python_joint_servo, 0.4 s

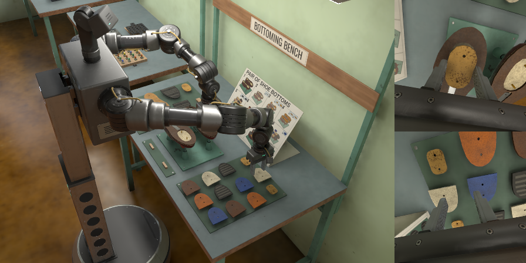R joints 94 36 -127 72 -59 12 36, 586 -409 92, -1 -3 -100, -100 -5 1, 48. L joints 96 -18 -111 66 -71 15 -91, 503 -101 167, 0 0 -100, -100 -5 0, 47. Torso joints 835. Base. Camera -173 -1308 1315, 34 67 -66, 89 -46 0
right.servo_j([1.637, 0.633, -2.212, 1.263, -1.033, 0.203, 0.626])
right.gripper.move(0.048)
left.servo_j([1.681, -0.320, -1.940, 1.158, -1.240, 0.254, -1.592])
left.gripper.move(0.047)
torso.move(0.835)
base.move(0.000, 0.000, 0.000)

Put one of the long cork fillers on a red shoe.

right.servo_j([1.458, 0.553, -2.183, 0.765, -1.004, 0.384, 0.310])
left.servo_j([1.678, -0.318, -1.940, 1.162, -1.237, 0.250, -1.591])
left.gripper.move(0.046)
torso.move(0.836)
